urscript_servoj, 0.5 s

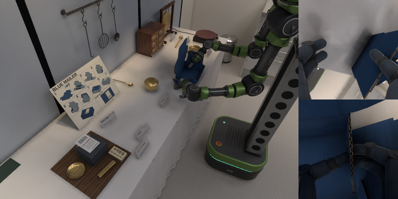R joints -7 0 95 33 -66 83, 569 -125 31, 47 -11 -87, -5 -99 9, 0, tips 0 -5 126, 12 10 130, -12 8 131. L joints 29 -2 90 79 -83 90, 520 239 69, 37 -51 -78, 45 -63 63, 73, tips 0 46 145, 12 -44 147, -12 -44 147. Torso joints 618. Base. Camera 264 1371 1006, 30 -68 -67, -91 -41 1
servoj([-0.1302, -0.0035, 1.6504, 0.5824, -1.1467, 1.4413]) # right
rq_move(255) # right
set_thumb([0.000, -0.005, 0.126]) # right
set_index([0.012, 0.010, 0.130]) # right
set_middle([-0.012, 0.008, 0.131]) # right
servoj([0.4985, -0.0284, 1.5766, 1.3811, -1.4427, 1.5668]) # left
rq_move(107) # left
set_thumb([0.000, 0.046, 0.145]) # left
set_index([0.012, -0.044, 0.147]) # left
set_middle([-0.012, -0.044, 0.147]) # left
set_torso([0.618])
set_base([0.000, 0.000, 0.0000])

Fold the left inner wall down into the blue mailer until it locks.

servoj([-0.1292, -0.0029, 1.6428, 0.5862, -1.1463, 1.4389]) # right
set_thumb([0.000, 0.007, 0.116]) # right
set_index([0.012, 0.000, 0.127]) # right
set_middle([-0.012, -0.006, 0.122]) # right
servoj([0.5321, 0.0013, 1.5545, 1.3606, -1.4944, 1.5670]) # left
set_index([0.012, -0.044, 0.146]) # left
set_middle([-0.012, -0.044, 0.146]) # left
set_base([0.000, 0.000, -0.0002])
